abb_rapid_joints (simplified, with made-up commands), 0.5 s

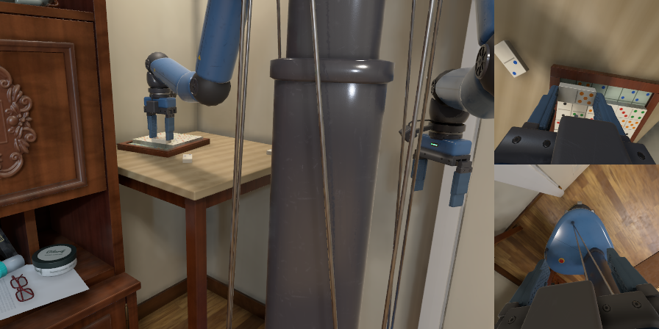R joints -4 -47 135 0 -88 54, 154 -210 814, 0 0 -100, -76 -65 0, 94. L joints 55 16 90 0 -105 116, 337 584 842, 0 0 -100, 15 99 0, 58. Torso joints 694. Base. Camera -712 -74 1078, 91 31 -26, 33 -94 2
T_ROB_R: MoveAbsJ [-4.2,-47.4,135.4,0.1,-88.1,53.8], v10, fine, tool0;
T_ROB_R: g_MoveTo 94.0;
T_ROB_L: MoveAbsJ [55.1,15.6,89.5,0.0,-105.2,116.1], v10, fine, tool0;
T_ROB_L: g_MoveTo 58.2;
Set_torso [693.9];
Set_base [0.0,0.0,0.0];

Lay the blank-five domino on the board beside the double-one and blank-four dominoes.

T_ROB_L: MoveAbsJ [55.1,15.6,88.8,0.1,-104.4,117.0], v10, fine, tool0;
T_ROB_L: g_MoveTo 52.4;
